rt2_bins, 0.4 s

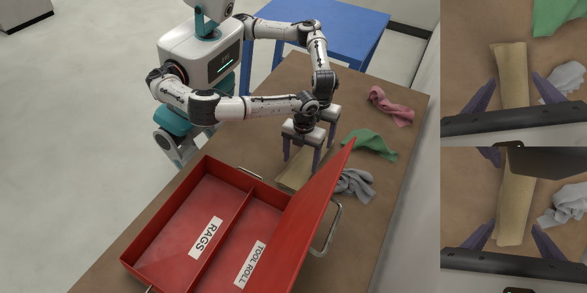R 560 -120 68, 15 0 -99, 99 2 15, 92. L 558 13 68, 16 0 -99, 99 2 16, 92. Base. Camera 704 -803 904, -38 53 -76, 81 59 1

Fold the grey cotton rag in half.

0 124 128 150 128 124 128 72 124 128 150 128 124 128 72 128 128 128
